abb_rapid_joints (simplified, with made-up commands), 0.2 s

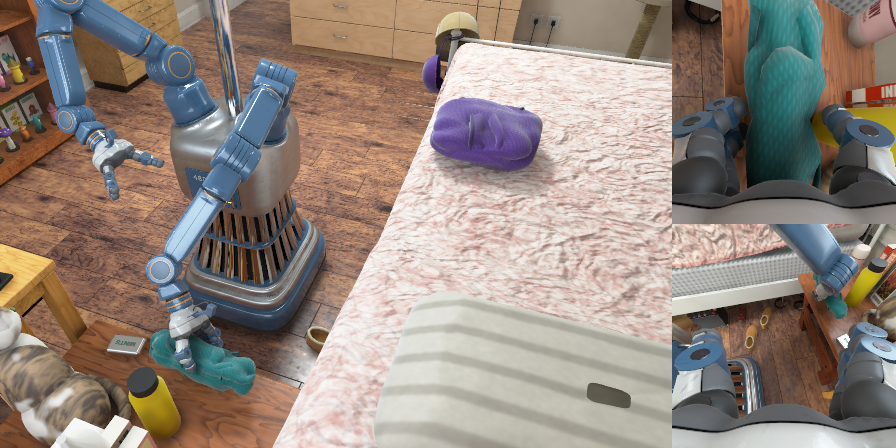R joints 17 28 7 129 70 41 -58, 413 -53 336, 21 85 -48, 96 -27 -5, 115, tips 0 -72 116, 15 70 117, -15 70 117. L joints 12 86 19 50 74 -56 68, 695 265 91, 42 54 -73, 86 1 50, 72, tips 0 49 119, 15 -43 118, -15 -49 120. Torso joints 10. Camera 1193 790 1084, -70 -26 -67, -34 94 0
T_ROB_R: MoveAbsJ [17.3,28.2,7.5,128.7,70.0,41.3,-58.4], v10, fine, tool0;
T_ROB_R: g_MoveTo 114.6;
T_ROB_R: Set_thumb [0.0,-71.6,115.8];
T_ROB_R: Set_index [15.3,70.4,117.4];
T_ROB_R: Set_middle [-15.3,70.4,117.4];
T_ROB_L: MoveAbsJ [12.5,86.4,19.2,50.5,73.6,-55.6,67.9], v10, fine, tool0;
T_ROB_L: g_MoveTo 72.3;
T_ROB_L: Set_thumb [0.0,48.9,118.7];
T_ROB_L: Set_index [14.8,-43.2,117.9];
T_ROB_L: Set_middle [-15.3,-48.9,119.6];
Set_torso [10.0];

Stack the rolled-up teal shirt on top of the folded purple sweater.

T_ROB_R: MoveAbsJ [17.4,28.2,7.5,128.9,70.0,41.3,-58.5], v10, fine, tool0;
T_ROB_L: MoveAbsJ [13.0,77.5,19.6,62.4,73.6,-58.1,71.3], v300, fine, tool0;
T_ROB_L: g_MoveTo 53.5;
T_ROB_L: Set_thumb [0.0,29.3,113.2];
T_ROB_L: Set_index [16.3,-20.8,111.4];
T_ROB_L: Set_middle [-14.8,-34.4,116.6];
